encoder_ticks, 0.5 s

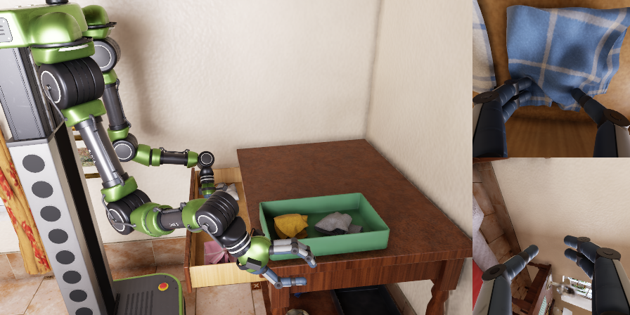R joints 45 14 101 10 -85 -30, 579 -611 964, 90 -28 -32, 34 2 94, 40, tips 0 -29 146, 12 28 146, -12 28 147. L joints 0 -4 83 40 -82 78, 419 147 636, 4 0 -100, -8 -100 0, 62, tips 0 40 145, 12 -39 146, -12 -39 146. Torso joints 601. Base. Camera 363 -1187 1542, 12 89 -43, 99 -16 -5
2564,2213,3199,2163,1078,1704,40,0,-29,146,12,28,146,-12,28,147,2043,1997,2990,2507,1113,2933,62,0,40,145,12,-39,146,-12,-39,146,601,0,0,2048

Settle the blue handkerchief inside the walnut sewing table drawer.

2564,2213,3199,2162,1077,1704,40,0,-29,146,12,28,146,-12,28,147,2032,1998,2986,2510,1123,2939,81,0,50,146,12,-45,147,-12,-50,146,601,0,0,2048
